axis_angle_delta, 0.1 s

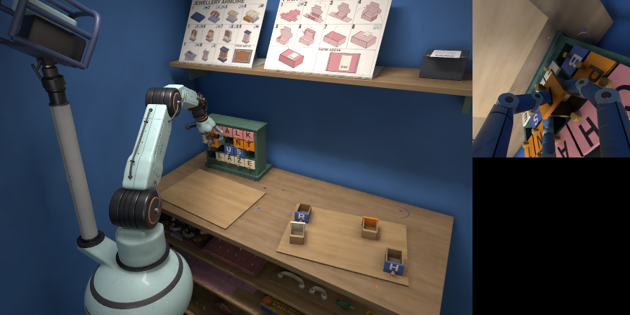R 659 246 208, 38 0 -93, 93 0 38, 35, tips 0 -10 142, 31 12 146, -32 12 146. Base. Camera -456 -702 871, 72 52 -47, 56 -83 -6

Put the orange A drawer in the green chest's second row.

position: 0.0 0.0 0.0; gripper: 3.9; thumb: 0.0 -0.3 0.0; index: 0.3 0.2 0.0; middle: -0.2 0.2 0.0
base: 0.0 0.0 0.0
